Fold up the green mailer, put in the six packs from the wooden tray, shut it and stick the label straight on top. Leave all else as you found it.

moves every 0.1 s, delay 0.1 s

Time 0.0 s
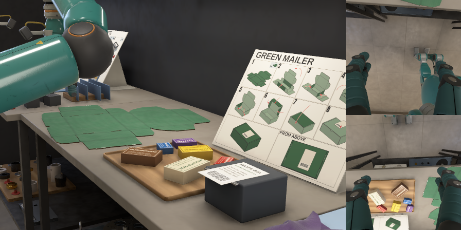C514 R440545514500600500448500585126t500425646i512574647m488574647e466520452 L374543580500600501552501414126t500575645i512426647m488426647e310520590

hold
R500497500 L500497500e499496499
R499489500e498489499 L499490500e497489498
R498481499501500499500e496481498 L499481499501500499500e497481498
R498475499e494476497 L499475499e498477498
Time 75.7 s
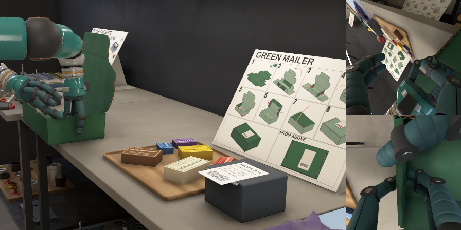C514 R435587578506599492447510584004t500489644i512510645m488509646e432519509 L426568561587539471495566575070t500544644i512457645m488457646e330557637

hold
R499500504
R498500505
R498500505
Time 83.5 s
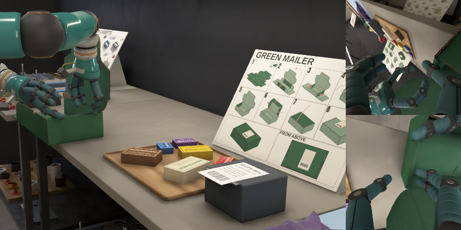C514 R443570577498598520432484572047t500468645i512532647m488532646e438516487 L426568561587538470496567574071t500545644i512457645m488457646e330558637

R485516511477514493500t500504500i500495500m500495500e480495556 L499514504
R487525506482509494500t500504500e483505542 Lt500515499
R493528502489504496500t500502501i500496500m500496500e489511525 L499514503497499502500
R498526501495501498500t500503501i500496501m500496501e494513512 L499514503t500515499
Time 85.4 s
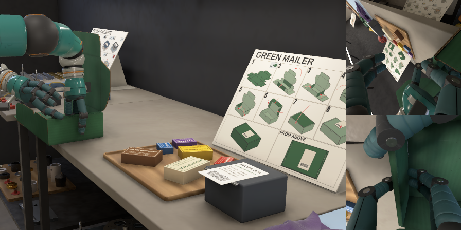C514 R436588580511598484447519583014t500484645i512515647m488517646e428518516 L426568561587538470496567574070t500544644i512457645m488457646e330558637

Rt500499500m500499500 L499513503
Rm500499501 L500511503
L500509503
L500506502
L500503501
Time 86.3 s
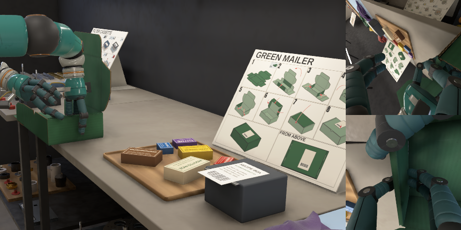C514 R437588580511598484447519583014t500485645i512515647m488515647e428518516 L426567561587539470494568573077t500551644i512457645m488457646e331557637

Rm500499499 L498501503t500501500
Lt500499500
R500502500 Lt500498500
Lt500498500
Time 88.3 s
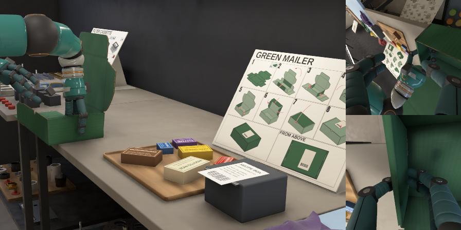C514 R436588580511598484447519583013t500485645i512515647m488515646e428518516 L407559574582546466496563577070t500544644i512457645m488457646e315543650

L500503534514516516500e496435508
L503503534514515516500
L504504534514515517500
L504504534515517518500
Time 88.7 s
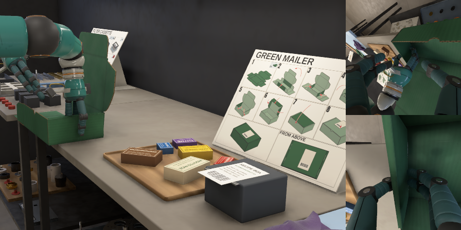C514 R436588580510598484447519583013t500485645i512515647m488515646e429519516 L406561589561571463502545589070t500544644i512457645m488457646e311516655

L503506536517519520500
L503507538518520521500
L504506539518521521500
L504509536517519519500
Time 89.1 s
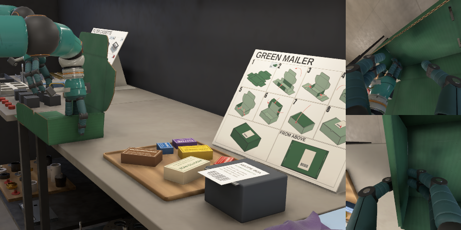C514 R436588580510598484447519583013t500485645i512515647m488515646e428518516 L408564606527592472518523595070t500544644i512457645m488457646e321509652

L504517528515515516500
L505527519511511511500
L506537508506505505500e518513491
L505542500
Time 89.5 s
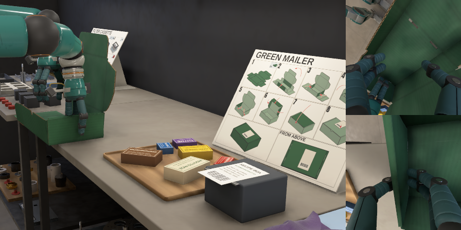C514 R436588580510598484447519583013t500485645i512515647m488515646e428518516 L409573617503599487534511593070t500544644i512457645m488457646e335509645

L504538497
L502532497500500500500
L501523497
L499517497
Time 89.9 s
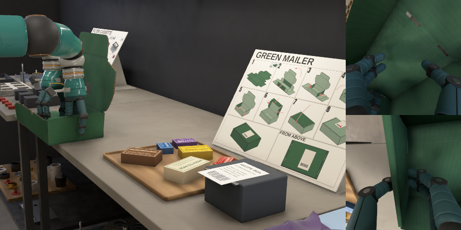C514 R436588580510598484447519583013t500485645i512515647m488515646e428518516 L411587616503599488534511593070t500544644i512457645m488457646e338517643

L499515497
L499514498
L499514498
hold
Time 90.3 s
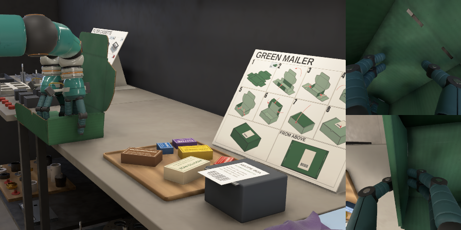C514 R436588580511598484447519583013t500485645i512515647m488515646e428518516 L411591616504599490534508594070t500544643i512457645m488457646e339519643

Lt500500502
hold
Rt500504500i500494499m500496500 L498509498
L497503497t500501503
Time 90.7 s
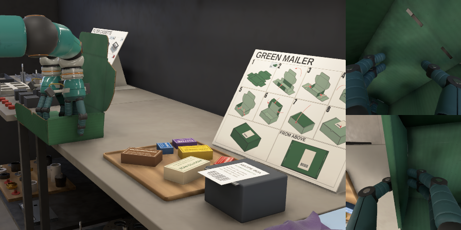C514 R436588580510598484447519583013t500485645i512515647m488515646e428519516 L411591616505600492534506594069t500544643i512457645m488457646e339519643

Rt500504500i500499499m500496500 L496489496e497493502
R501499500t500501500i500499500m500499500 L494464495e494479503
Rt500503499i500497499m500498499 L494446492495498498500t500499500e487473506
Rt500506497i500493498m500496498 L494455484491491491500t500499499
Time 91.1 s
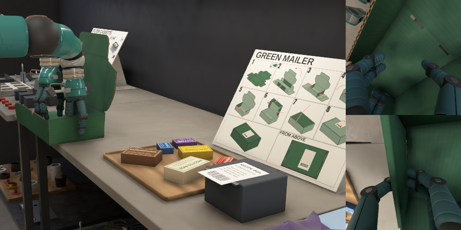C514 R436588580510598484447519583008t500487646i512513647m488512647e429518516 L409585614503599489534509593071t500545646i512457645m488457646e338515644

Rt500508496i500493497m500494497 L494473477486485485500
Rm500495498 L495483472483482482500t500500499
Rt500508497i500493498m500495498 L497487470481481480500
Ri500494498 L497489468481480479500
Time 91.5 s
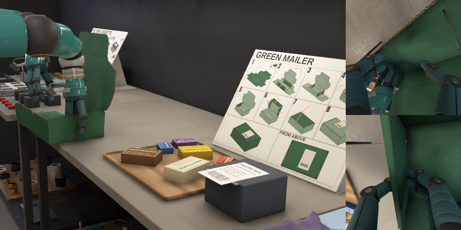C514 R436588580510598484447519583006t500488645i512511646m488511646e428518515 L407569603531591472516524596070t500544645i512457645m488457646e324511650

L497490469482480480500
L497490471483482481500
L497491472483484482500
L498493471483484483500e488550500
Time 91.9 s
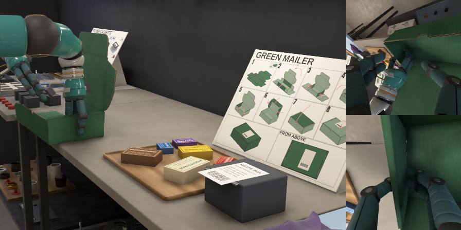C514 R436588580510598484447519583006t500488645i512511646m488511646e428518515 L407563589564568464500547588070t500544644i512457645m488457646e311515655

L500494471484483483500e493576493
L506495473486485485500e503577484
L513497473490489489500e517563478
L521502471494493493500e530547475
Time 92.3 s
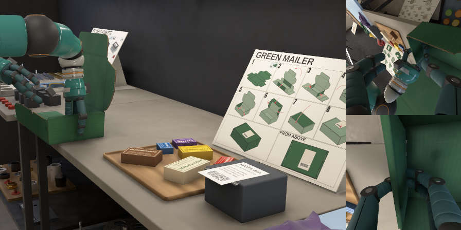C514 R436588580510598484447519583006t500488645i512511646m488511646e428518515 L407560578583545466496564577070t500544644i512457645m488457646e309542652

L528507469e538532473
L528509476e533519477
L521509487e520509486
L516509496e512504492
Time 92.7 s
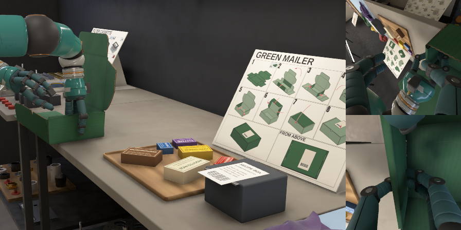C514 R436588580510598484447519583006t500488645i512511646m488511646e428518516 L419563565587539469495569573070t500544644i512457645m488457646e323557641

L516507498e509503494
L512509498e506504494
L506511499e500506496
R500501500 L501514500e496508497
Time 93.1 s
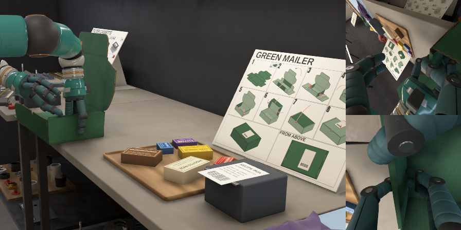C514 R436588580510598484447519583006t500488645i512511646m488511646e428518516 L425566564587538469495568573070t500544644i512457645m488457646e327558638

L499515501e495509497
L499515501t500505500e495508498
Lt500508501e497506498
Lt500512501
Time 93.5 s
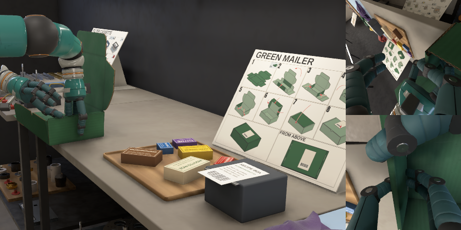C514 R436588580511598484447519583006t500488645i512511646m488511646e428518516 L425569564588537470497568574061t500535643i512457645m488457646e326561637

L499510499498499502500t500514501
L499510499t500516501
Lt500518501
L499512500t500520501
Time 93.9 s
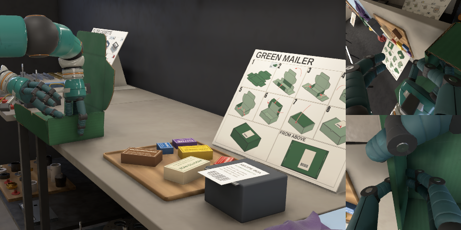C514 R436588580510598484447519583006t500488645i512511646m488511646e428519516 L425569564588537470496567574061t500536643i512457645m488457646e326561637

L499514500t500521500
L498516501t500522500
L498517502t500523500
L498518503t500525499
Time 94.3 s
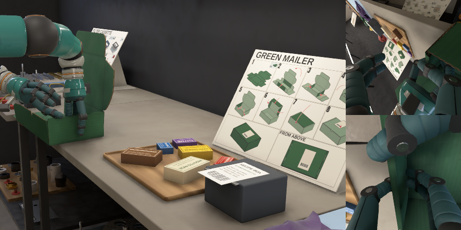C514 R436588580510598484447519583006t500488645i512511647m488512646e428519516 L425569564588537470497567574062t500537644i512457645m488457646e325561637

L499518502t500526499
L499518502t500528499
Lt500529499
Lt500531498
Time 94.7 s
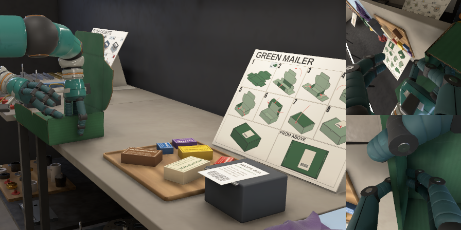C514 R436589580510598484447519583006t500489645i512511647m488512646e428519516 L425569564588536470498567575062t500537644i512457645m488457646e325562637

Rt500513494i500488496m500490497 L499513502498499503500t500532498
Rt500520489i500483492m500484493 L500503501499500501500t500533497
Rt500521489i500482492m500483493 L497496499499500500500t500533497
Rt500521489i500481492 L490493498t500529496
R501499499t500510495i500490496m500491497 L476490505499498502500t500503500i500503495m500504495
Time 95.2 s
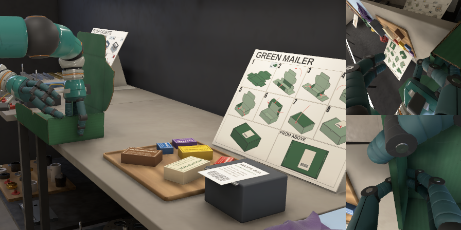C514 R436589580510598484447519583004t500490644i512512647m488511646e428519516 L424567562588536469499566575075t500550644i512457645m488457646e326561637

R503501497t500499500i500498500m500501500 L457487518498497503500t500489498i500502498m500502498e468486522
R502503497t500498500i500500499m500502500 L452487532500501504500t500485502i500504500m500504500e453468534
R500505499501499501500t500498500i500502500m500504500 L460491544507507506500t500479501i500510499m500510499
R500503500502499502500t500500499i500500499m500501500 L471497551514512508500t500494498i500502495m500502495
